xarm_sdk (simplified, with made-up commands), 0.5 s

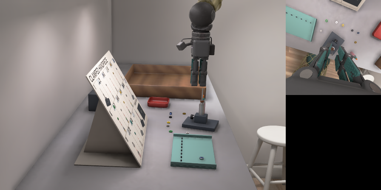R 606 -319 177, 0 0 -100, -24 -97 0, 23. Camera 1080 918 497, -21 -94 -28, -98 21 2
arm.set_servo_cartesian([606.1, -318.6, 176.8, 179.8, 0.0, -13.8])
arm.set_gripper_position(172)

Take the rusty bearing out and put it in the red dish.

arm.set_servo_cartesian([605.3, -319.7, 173.5, 179.5, 0.1, -13.9])
